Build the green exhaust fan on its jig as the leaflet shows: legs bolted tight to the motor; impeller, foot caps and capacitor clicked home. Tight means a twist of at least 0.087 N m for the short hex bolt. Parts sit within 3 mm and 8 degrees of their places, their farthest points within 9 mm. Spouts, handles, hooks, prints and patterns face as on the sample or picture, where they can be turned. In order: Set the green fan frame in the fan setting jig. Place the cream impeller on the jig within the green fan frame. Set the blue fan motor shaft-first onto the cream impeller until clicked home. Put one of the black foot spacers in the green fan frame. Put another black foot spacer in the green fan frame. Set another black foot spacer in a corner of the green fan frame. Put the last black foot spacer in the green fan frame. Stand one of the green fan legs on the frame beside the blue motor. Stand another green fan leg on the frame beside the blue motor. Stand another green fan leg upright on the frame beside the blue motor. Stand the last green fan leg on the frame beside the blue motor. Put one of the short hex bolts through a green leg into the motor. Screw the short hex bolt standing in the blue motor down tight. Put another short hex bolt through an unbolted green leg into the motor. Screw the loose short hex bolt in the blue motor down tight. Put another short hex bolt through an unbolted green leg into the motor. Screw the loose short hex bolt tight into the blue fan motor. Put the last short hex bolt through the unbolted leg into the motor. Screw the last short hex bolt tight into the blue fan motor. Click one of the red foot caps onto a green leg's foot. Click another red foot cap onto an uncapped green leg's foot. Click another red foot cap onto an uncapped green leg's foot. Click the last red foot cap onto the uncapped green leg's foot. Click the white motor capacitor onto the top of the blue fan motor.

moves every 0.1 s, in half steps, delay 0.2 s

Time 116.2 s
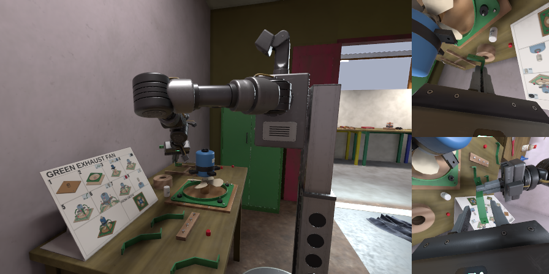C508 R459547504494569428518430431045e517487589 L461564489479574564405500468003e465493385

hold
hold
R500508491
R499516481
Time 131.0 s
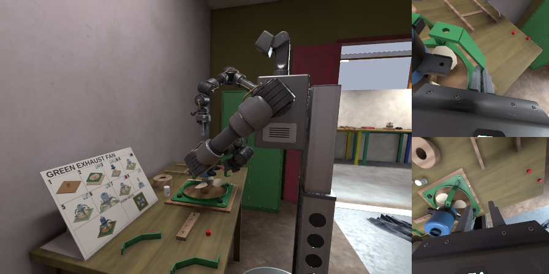C508 R496543563507600497543500590036e539446597 L527588527465559573589497545003e493555451

L497524485501496503500e487480516
L497516494e491482518
Le497494505
L500500500500500500500
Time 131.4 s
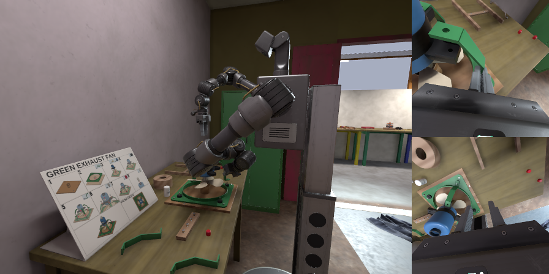C508 R497543563507600497543500590036e539446597 L526593522459557571587500550003e492555450

hold
hold
L500502500
L502508501
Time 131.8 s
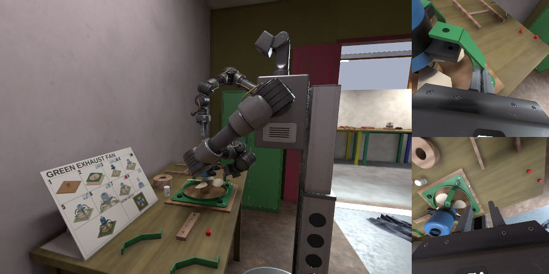C508 R497543563507600497543500590036e539446597 L526594522459557571587500550003e491554451

L502512501
L501512498e493484517
L499512497500498500500e492484516
L501512498e493484517
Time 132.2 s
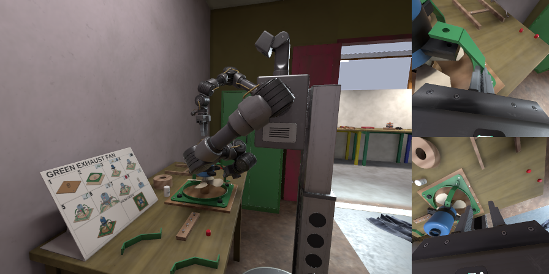C508 R497543563507600497543500590036e539446597 L526595522459557571587500550003e491553453

L500512500
L500512500
L500512500
L500512500e498482521
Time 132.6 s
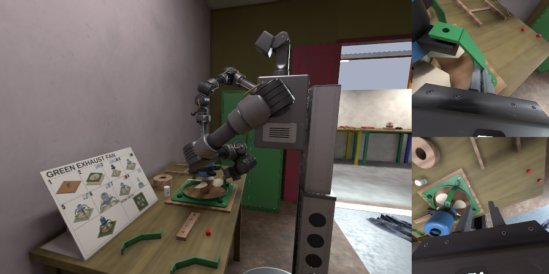C508 R497543563507600497543500590036e539446597 L526598522459557571586500550003e490550456

L500512500e497478523
L501514498e497480523
L500500500e501502498
Le501510489
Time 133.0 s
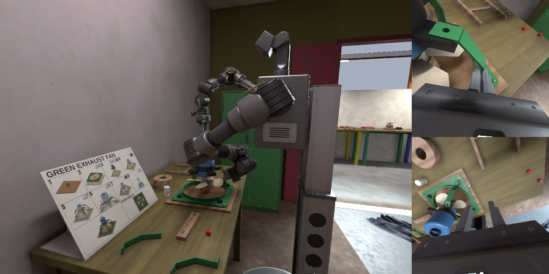C508 R497543563506600497543500590036e539446597 L526599522458556571586500550003e489546460

L500500500
hold
hold
hold
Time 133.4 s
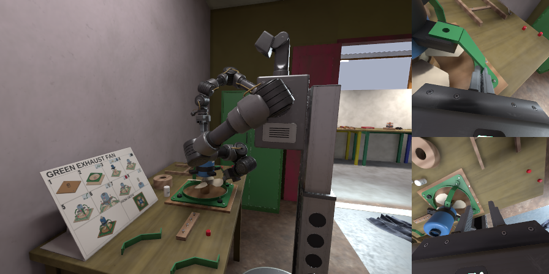C508 R497543563507600497543500590036e539446597 L526599522459557571586500550003e489547459

L501500498500500500513
hold
hold
hold
hold
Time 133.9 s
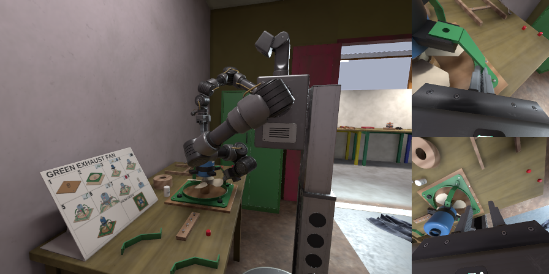C508 R497543563507600497543500590036e539446597 L526599522459557571586500550007e489547459

hold
R497500494502492501509 L506492489e497512480
R494500486503482499500 L515482476e496526455
R488500476505470498500 L523474451e500548426
R486500470505466498500 L524470436501498498500e510556415
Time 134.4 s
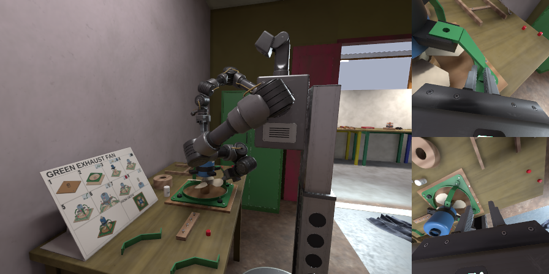C508 R497543563507600497543500590036e538445596 L526599522459557571586500550016e489548458

R490500479504476500500 L517480450e521554430
Le530546455
Le535542471
R502500505 L503500504502500501508e539540473
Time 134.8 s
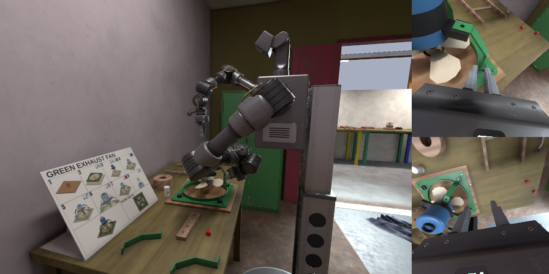C508 R494543558507600502523496597045e534444590 L530594511459558570586499551016e491558442

R497500492500488500500 L508502468e526532459
R490500477504474500500 L515504420503498499500e514528433
R484498467507462499500 L509506387501494498500e504520410
R482498466507460499500 L495508380500490496500e497510402
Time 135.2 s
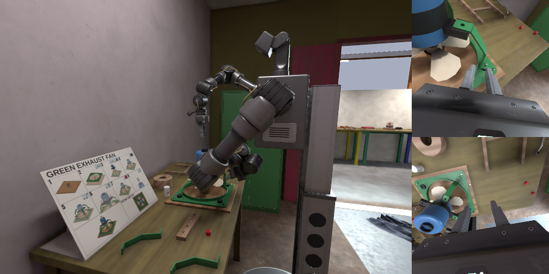C508 R494543559507600502522496597045e534444589 L531594511459557571586499551024e498566436

R483500468506460501500 L463506393497488494500e477486405
R485502472505460503500 L432506410494484495500e454460411
R483502471505460503500 L405504431492482494500e423428435
R483502471505460503500 L394504443491482491500e406404460
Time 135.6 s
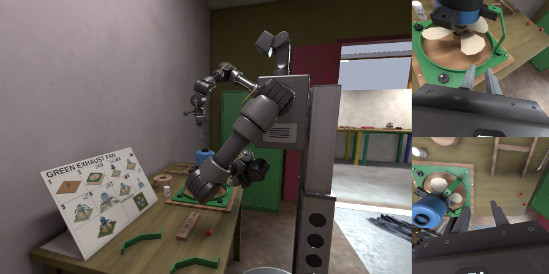C508 R491543552506599508497492600045e529442580 L531595490457558569584497555024e496567417

R483500468505458503500 L387502444490480488500e402384472
R483500468505460503500 L390504443489478487500e419384469
R483500468505460503500 L395504437485474485500e441396453
R483500468504460505500 L403504431482470482500e462414435
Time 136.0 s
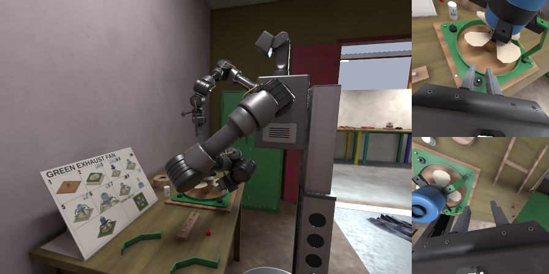C508 R487543546501599513466488593045e526440572 L510596475452565559575495566024e480550408

R483500468504460505500 L412502427483468480500e477426432
R484500467504460505500 L425504427484468478500e496448421
R482500466503460506500 L434504427484468478500e503450416
R481500467503460506500 L440504428483470476500e500434426
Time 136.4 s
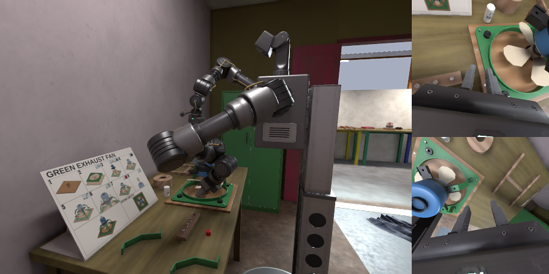C508 R484543539494598516442483580045e524439565 L490597461451576543561495579024e471531397

R481500467503460506500 L444502430485470477500e491418444
R483500468503460506500 L446502434488470476500e498428447
R484500467502460505500 L446502431489470474500e512442443
R484500467502460505500 L447502432489470474500e513454444
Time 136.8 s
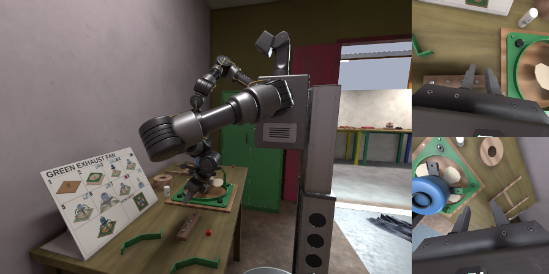C508 R480544533486598516423479561045e523438559 L478597447457587524542496591024e470519383

R483500464502460505500 L448500430491470473500
R482500466501460507500 L447500432491470473500
R482502466499460506500 L449500433494470472500
R482502466501460507500 L450500436494470472500
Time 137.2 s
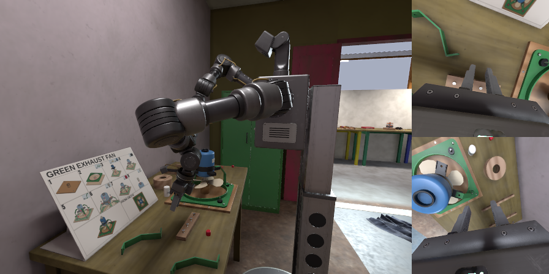C508 R476543526478597513410475536045e522438555 L467598434470595510521497598024e473509371

R483500464499460506500 L454506436497468471500
R483500464499460506500 L462512439497470471500
R483500464499460506500 L473516448499476477500
R483500464499458506500 L484516465499484484500
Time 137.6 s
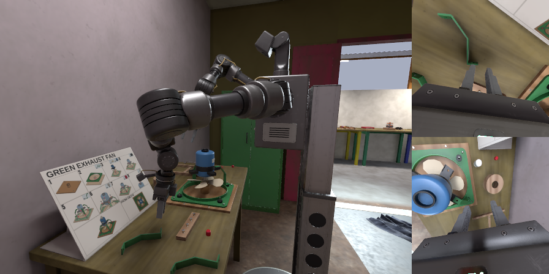C508 R473544520472596507405471514045e522438554 L458598422485599502502498600024e476504365

R483500464497458505500 L494512481500490491500
R483498464496460507500e497504501
R485500463496460507500 L500500500
R485500463497460505500
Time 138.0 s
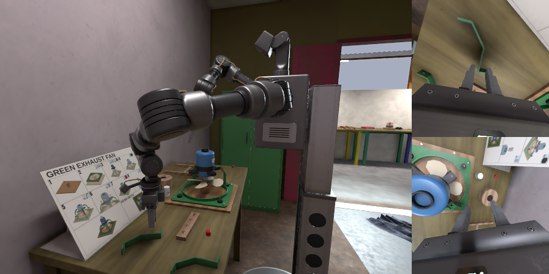C508 R470544512467594498406467487045e521440554 L453601413500600501487499599024e477505364

R485500463495460504500
R485500463495460504500
R485500463495460506500
R485500463495460506500
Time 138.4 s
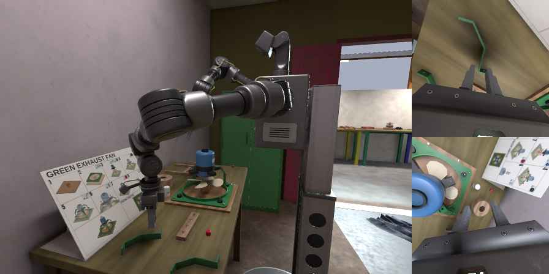C508 R466544505466593487415463462045e520441554 L453601412500600501486499599024e477505364

R489500469495466504500
R492500476496474503500
R497498485497484501500
hold
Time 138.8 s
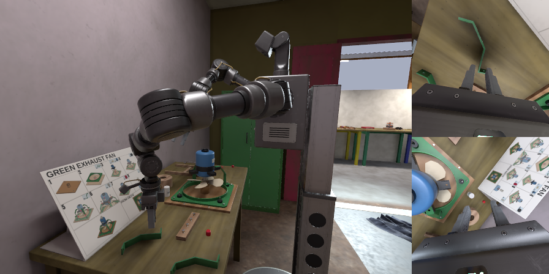C508 R463544497468591474430459442045e518445555 L453601412500600501486499599024e477505364

hold
hold
L500512500498500499500
L497524501
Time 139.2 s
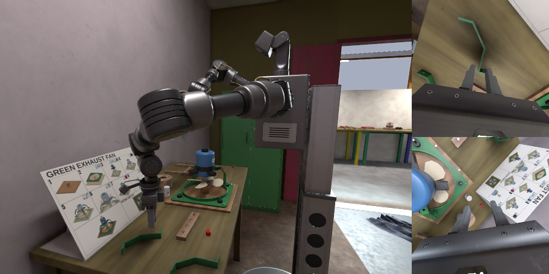C508 R463544495470591470436458436045e518445556 L453601412500600501486499599024e477505364

L497540501
L497546501499500502500
L500546500
L500540500e496516512
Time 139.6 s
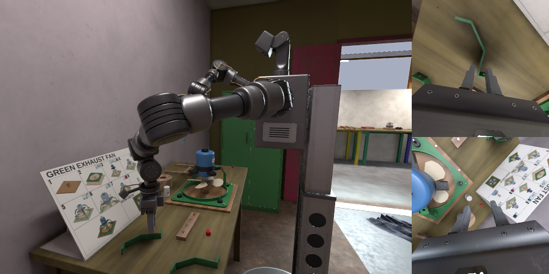C508 R463544495470591470436457436045e518445556 L453605413501600500486500599024e476507365

L500528500
L500516500
hold
L500502500
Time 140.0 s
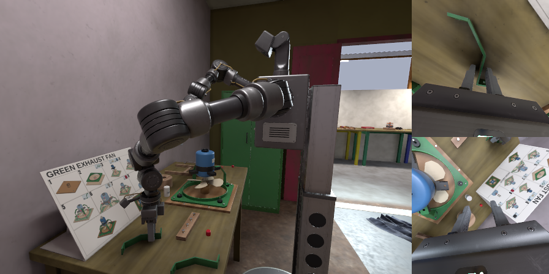C508 R463544495470591470436457436045e518445556 L453614413500600500486500599024e476511368

R500500500
L500500500500500500476
hold
hold
hold
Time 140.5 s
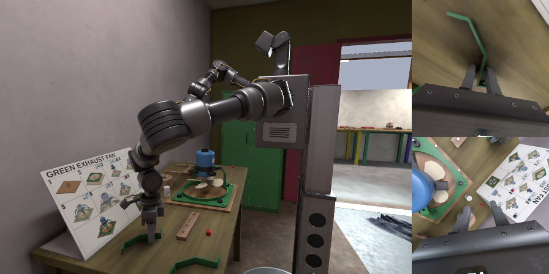C508 R462544495470591470436458436045e517445556 L453615413500600500486500599024e476511368

hold
hold
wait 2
L502484501
L502466501499502502500
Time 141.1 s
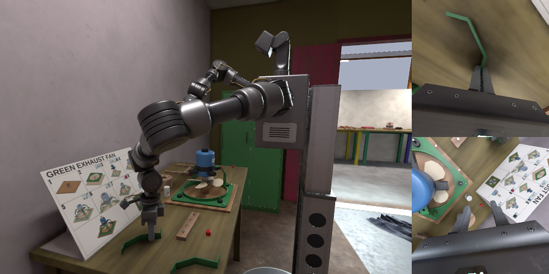C508 R462544495470591470436458436045e517445556 L453615413500600500486500599003e476511368

L499452502499512506500
L497448505499524511500
L495454518500534513500
L496468529499536515500
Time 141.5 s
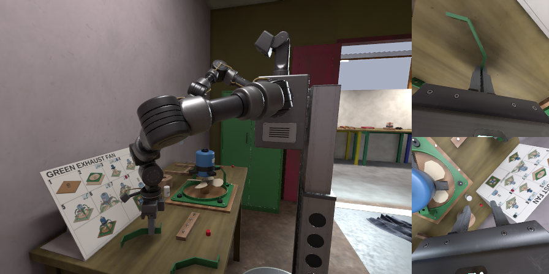C508 R462544495470591470436458436045e517445556 L453609413498600499489500599003e476509366

L497476537501538516500
L497478541502538517500
L497478541505536516500
L498478544505536516500
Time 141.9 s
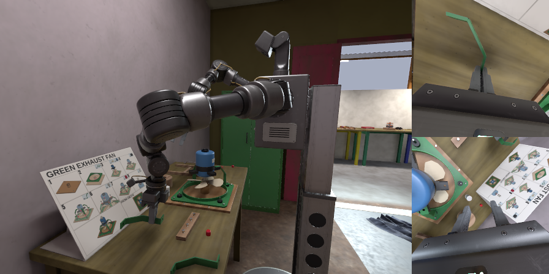C508 R462544495470591470436458436045e517445556 L452601419487599501516501599003e476505365

L498478544505538516500
L499478545508538515500e501490498
L498480542509536514500e504492493
L498478542511536514500
